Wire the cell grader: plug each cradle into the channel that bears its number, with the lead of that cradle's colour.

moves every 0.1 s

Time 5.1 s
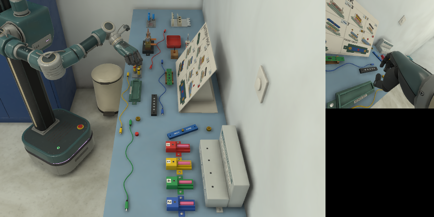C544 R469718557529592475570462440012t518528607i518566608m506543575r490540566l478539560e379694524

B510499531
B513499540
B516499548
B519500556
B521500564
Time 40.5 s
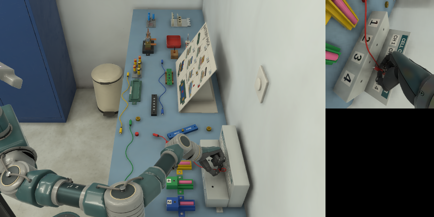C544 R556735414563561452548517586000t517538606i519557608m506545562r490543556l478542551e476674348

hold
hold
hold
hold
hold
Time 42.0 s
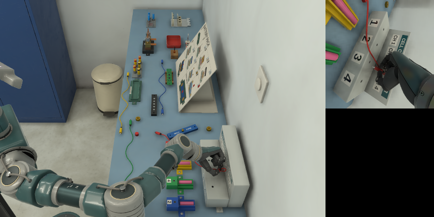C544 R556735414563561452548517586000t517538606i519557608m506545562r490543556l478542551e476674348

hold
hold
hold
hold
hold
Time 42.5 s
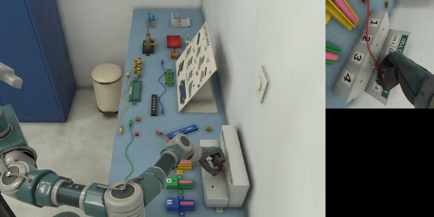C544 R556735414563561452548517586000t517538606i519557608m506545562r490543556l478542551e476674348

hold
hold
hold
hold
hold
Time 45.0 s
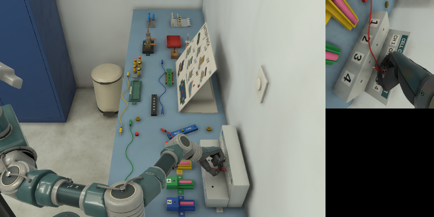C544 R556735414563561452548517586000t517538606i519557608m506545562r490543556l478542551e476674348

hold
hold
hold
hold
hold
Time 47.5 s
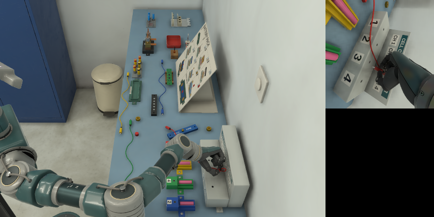C544 R556735414563561452548517586000t517538606i519557608m506545562r490543556l478542551e476674348

hold
hold
hold
hold
hold
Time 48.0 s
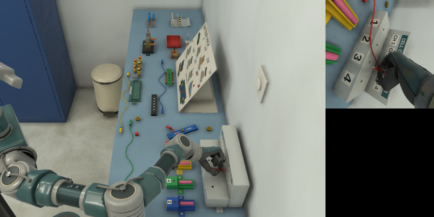C544 R556735414563561452548517586000t517538606i519557608m506545562r490543556l478542551e476674348

hold
R498502504501500499500
R498505506503500499500
R498506505
R497504502
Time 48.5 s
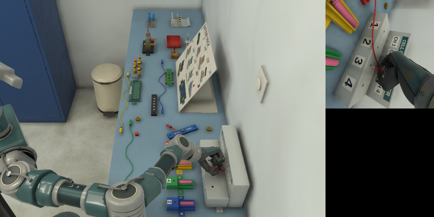C544 R555738416564562454549515586000t517538606i519557608m506545562r490543556l478542551e477676348

R496503501
R496503500
R496504500
R495503500
R492502501502500500500
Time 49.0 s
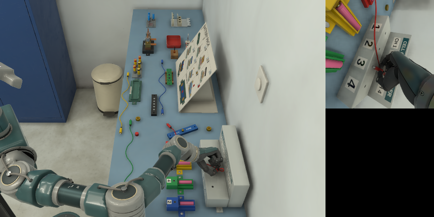C544 R554738417564562454549514586000t516539605i519558608m506545562r490543556l478542551e477676348

R490500501505500499500
R488500502506500499500
R487500503505500500500
R490501503
R493502502501499501500t506526478i508468473
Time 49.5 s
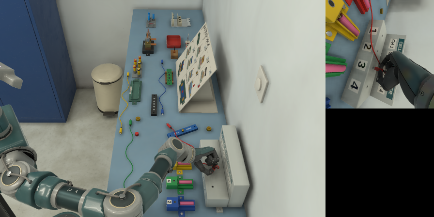C544 R551738417564564459549506587000t516539605i518559609m506545562r490543556l478542551e476677344

hold
hold
hold
hold
hold
R495504500502500500500
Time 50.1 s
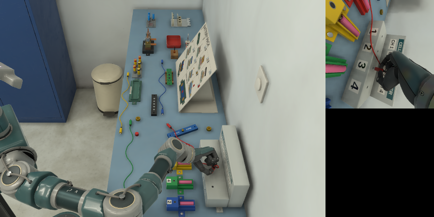C544 R550738417565565460549506587000t515539606i518559609m506545562r490543556l478542551e476677344

R494505500503500500500
R493506500504500500500
R494508500504500500500
R495509500503499501500
R497511499502499501500
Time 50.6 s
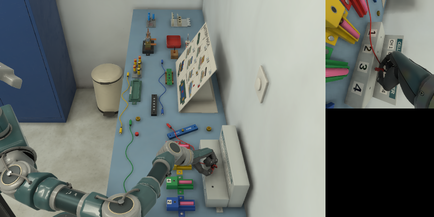C544 R549739418566567464549499587000t514540605i518560609m506545562r490543556l478542551e475680342

R498512498
R498511498
hold
R498511499
hold
hold
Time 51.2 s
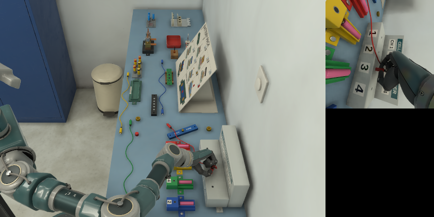C544 R549740417566567466548497587000t513540605i518560609m506545562r490543556l478542551e475681341

R500504500t508523483i508469476m500500501l500500501
R502499502t506511492i504482488m500499505r500498504l500500503
R502498502t504495500i500499497m500501507r500496506l501498506
Rt503489502i499507498m500499509r500498505l501498507
Rt503489503i499510499m500499507l501498505
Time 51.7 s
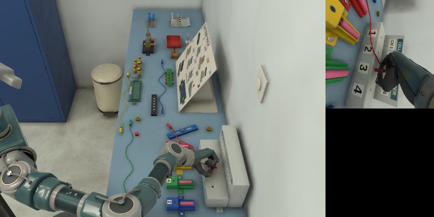C544 R550740418565567465548499587003t517534605i518559607m506545569r490540561l478540556e475680342

R499498500t502490503r500500502
Rt500497500i499503501m500500504r500500502l500500501
R498499500t500501499i500500501r500500502l500500501
R496497501t499502499m500500503r500500502
R493494503i500499500r500500502
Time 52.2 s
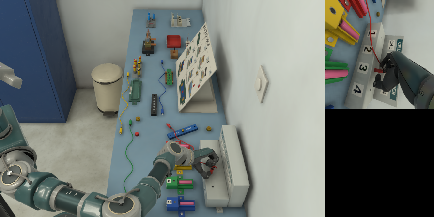C544 R550739418565567465548499587013t518527607i517567608m506543575r490540564l478539559e475680342

R488486506r500500502
R485477509501501500500m500500499
R486472517503501502500
R488473526505502504500e503485515
R490480538508504505500e507487526
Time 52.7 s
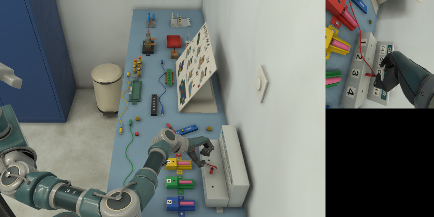C544 R543728426562571467550496586012t517528607i517566608m506543574r490540566l478539559e475674344

R491488546511505507500e510493534
R491494550513506508500e510497536
R491497550513506508500e509500537
R490498550513505508500e507500538
R490499550513505508500e506504538
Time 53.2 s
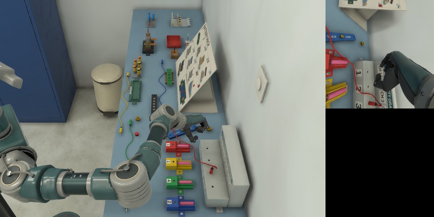C544 R538725453548585479560486579012t517528607i517566608m506543574r490540566l478539559e480672364

R491499550513505507500e505507538
R491501550512506507500
R491503549512505508500
R491507548513505508500
R491514546513506507500
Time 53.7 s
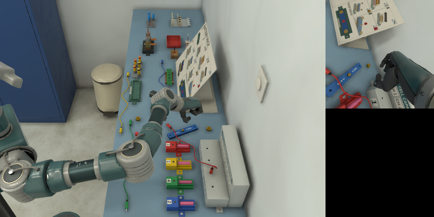C544 R533727480532594496571479567012t517528607i517566608m506543574r490540566l478539559e481676385

R491520543513506507500
R491523533512504506500
R491524521510504505500
R492520508508503504500
R493516500505502503500
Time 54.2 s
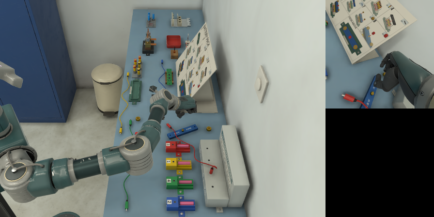C544 R529740496522597513579475556012t517528607i517566608m506543574r490540566l478539559e480686395

R495509497503501502500
hold
hold
hold
R492504498499500500500
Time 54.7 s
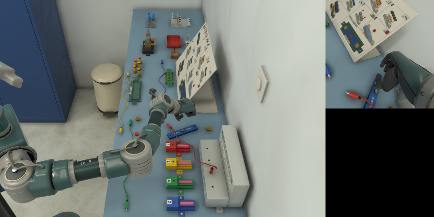C544 R528742496520597515580475555012t517528607i517566608m506543574r490540566l478539559e480688394

R484509496498500501500
R475515494497500503500
R470519494497501504500
R468522493496501503500
R471522493497500503500
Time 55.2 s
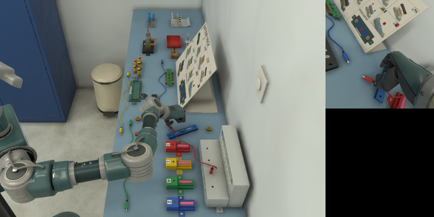C544 R515751492516598510581481555012t517528607i517566608m506543574r490540566l478539559e481690392

R481519496498500502500
R492515499499500501500
R497510500
R499507500
R499503500
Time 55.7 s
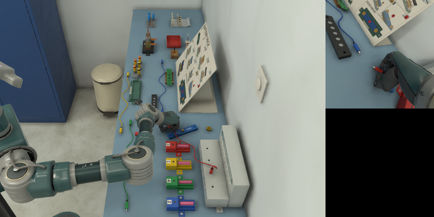C544 R510758491513599508582484555012t517528607i517566608m506543574r490540566l478539559e481693392

R499502500
hold
hold
R500502499
R501502498
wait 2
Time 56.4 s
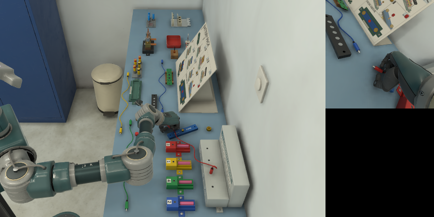C544 R510759491513599509582484556012t518528606i517566608m506543574r490540566l478539559e481693392

hold
R500501499t500504501i501495500
hold
Ri501495500
Rt500502500i500495500
Rt500502500i500495500
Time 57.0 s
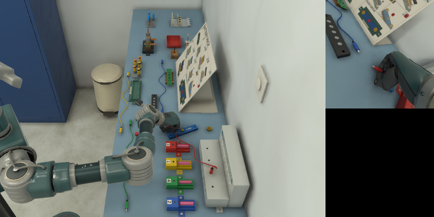C544 R511759490513599508582484555004t518532606i518560608m506543574r490540566l478539559e481693392

Rt500502500i500495500
R499500500t500503500i501495500
Rt500504498i501495497
Rt502515491i504484489m500500497r500500498l501500498
R499501500t504525482i506476479r500500497
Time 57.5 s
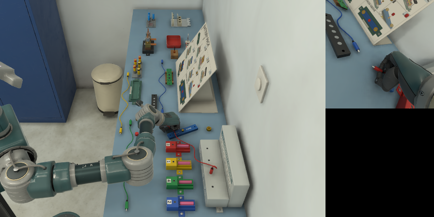C544 R511759490513599508582484555000t518535605i519556607m506543573r490540565l479539558e481693391

Rt504527480i506475478m500500497l501500497
Rt504528481i506474478m500500497r500500497
Rt504527482m500500497r500500497l501500498
R499500501t504526483i506473478m500500497l500500498
R499501501m500500497r500500497l500500498
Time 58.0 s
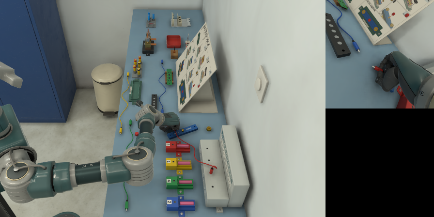C544 R511759491513599509582484555000t517538604i519556608m506543568r490540561l479539555e481693392

hold
R498501500i507473476m500500497r500501497l500501498
hold
hold
R499502500m500501498r500501498l500501498
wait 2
R499495500t506525483m500501499r500502499
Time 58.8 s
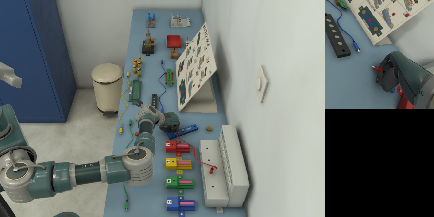C544 R511759491513599509582484555000t516538604i519557608m506544563r490541556l478541551e481694392

R499489500
R499481499499500499500
R498475498496500498500
R499470495491499497500
R499467493487499495500
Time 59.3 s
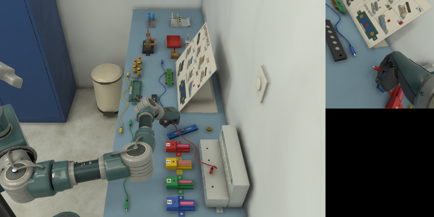C544 R511749489516599502581486557000t517538604i519557608m506545563r490543556l478541551e481687392

R500465490484499493500
R500465489483499493500
R501466488482499493500
R502470486482499493500
R502477482482499492500
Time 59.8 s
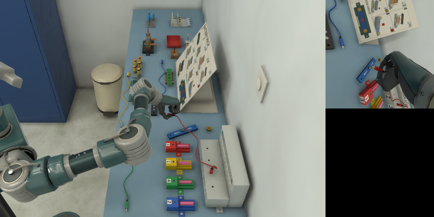C544 R512731482529592472578494562000t517538604i519557608m506545563r490543556l478541551e478673397

R503484476483499492500
R504492471483499493500
R505499467482499493500
R504506468482499493500
R504513471483499493500
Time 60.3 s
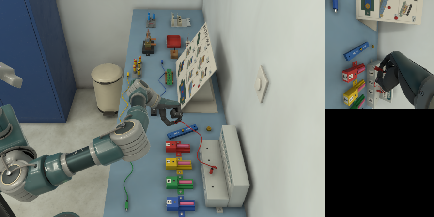C544 R516727465541573446577504564000t517538604i519557608m506545563r490543556l478541551e476667395

R504519476485499494500
R503525481488500495500
R503527488493500497500
R503525495497500499500
R502519498
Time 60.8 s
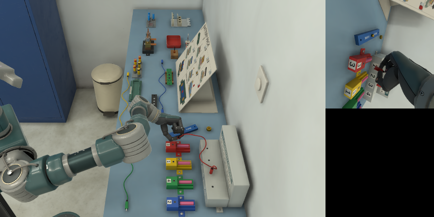C544 R518738455547559434577510563000t517538604i519557608m506545563r490543556l478541551e477671396

R500514499
R500507500
hold
hold
hold
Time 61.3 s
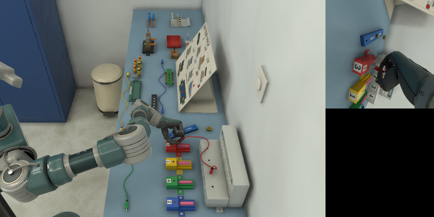C544 R519743455546559434577510563000t517538604i519557608m506545563r490543556l478541551e478674397

R497501500502499502500
R497504499504498504500
R497504499t506525484l500501500
R497504501
R496504503
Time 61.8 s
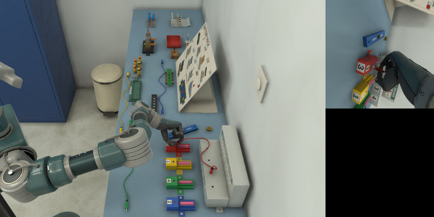C544 R518745455545563437575511565000t517537604i519556608m506545563r490543556l478542551e478674395

R496503502
R496502501
R495503502
R492502504501500500500
R489501505503499499500
